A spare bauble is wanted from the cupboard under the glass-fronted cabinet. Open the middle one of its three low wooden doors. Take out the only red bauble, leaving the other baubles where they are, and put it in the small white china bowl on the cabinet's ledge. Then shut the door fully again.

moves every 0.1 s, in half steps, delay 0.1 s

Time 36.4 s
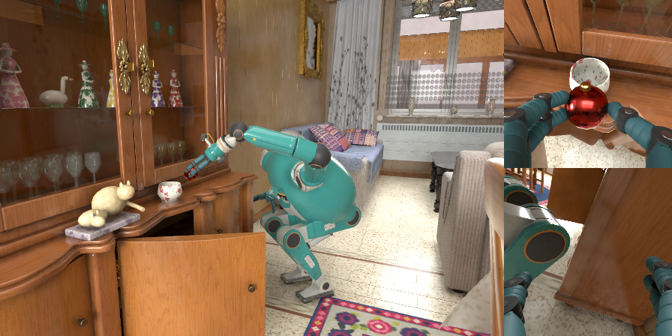C511 R518653749459528413413459528126t500425646i512574647m488574647e600596775 L446563566427565521529502596043t500531645i512471647m488470647e561546558

L438494522490504497500
L435500522490504497500
L440510520493504496500e436486531
L448516519493504496500e442502520
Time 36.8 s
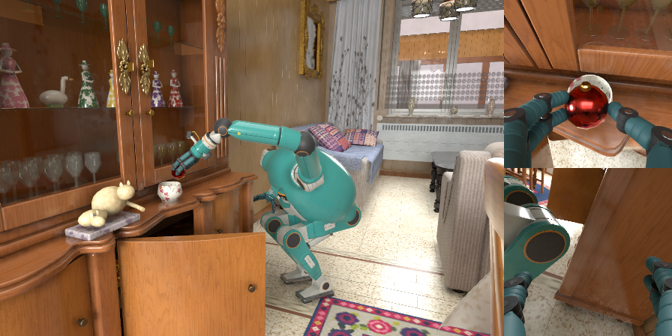C511 R518653749459528413413459528126t500425646i512574647m488574647e600596775 L431563571430569519532507594043t500531645i512471647m488470647e545536568

L461522512494502498500e454506512
L471522510495502496500e467508509
L485524506497502495500e479510504
L494524501498500496500e487510497
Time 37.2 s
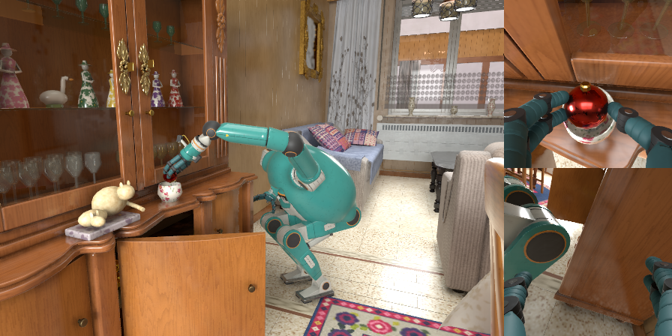C511 R518653749459528413413459528126t500425646i512574647m488574647e600596775 L425568573433572517534509593043t500531645i512471647m488470647e537538570

L500520500498500496500e495510496
L500516500e495508496
L500508500
hold
